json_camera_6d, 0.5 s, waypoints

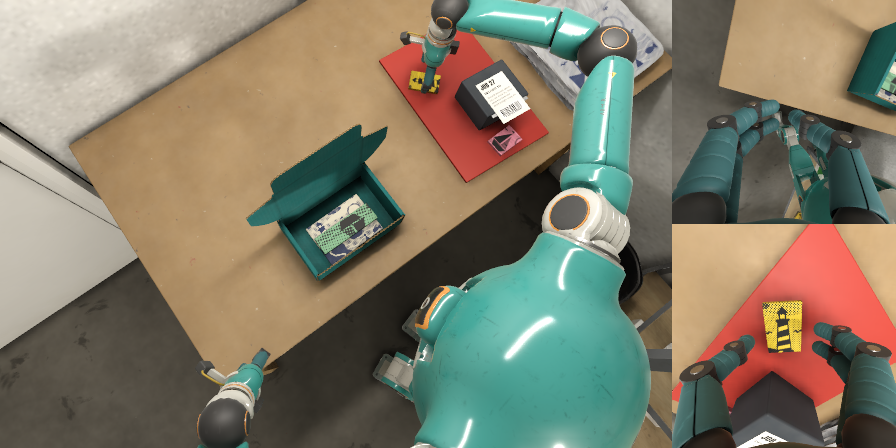R 223 -369 1185, 0 23 97, 19 -96 23, 65, tips 0 -42 146, 12 40 147, -12 40 147. L -159 271 923, 0 -6 100, 60 -80 -4, 10, tips 0 14 145, 12 -13 147, -12 -12 147. Base. Camera 1112, 0 -25 -97
{"right": {"position": [0.223, -0.369, 1.185], "rotation": [-0.983, -0.182, 0.038, 0.185, -0.956, 0.227], "gripper": 0.065, "thumb": [0.000, -0.042, 0.146], "index": [0.012, 0.040, 0.147], "middle": [-0.012, 0.040, 0.147]}, "left": {"position": [-0.159, 0.271, 0.923], "rotation": [-0.798, -0.602, -0.036, 0.603, -0.796, -0.043], "gripper": 0.010, "thumb": [0.000, 0.014, 0.145], "index": [0.012, -0.013, 0.147], "middle": [-0.012, -0.012, 0.147]}, "base": [0.000, 0.000, 0.000]}

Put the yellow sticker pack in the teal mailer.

{"right": {"position": [0.222, -0.357, 1.219], "rotation": [-0.982, -0.183, 0.037, 0.186, -0.956, 0.226], "gripper": 0.065, "thumb": [0.000, -0.042, 0.146], "index": [0.012, 0.041, 0.147], "middle": [-0.012, 0.040, 0.147]}, "left": {"position": [-0.159, 0.271, 0.923], "rotation": [-0.798, -0.602, -0.036, 0.603, -0.796, -0.043], "gripper": 0.010, "thumb": [0.000, 0.014, 0.146], "index": [0.012, -0.014, 0.147], "middle": [-0.012, -0.013, 0.147]}, "base": [0.000, 0.000, 0.000]}
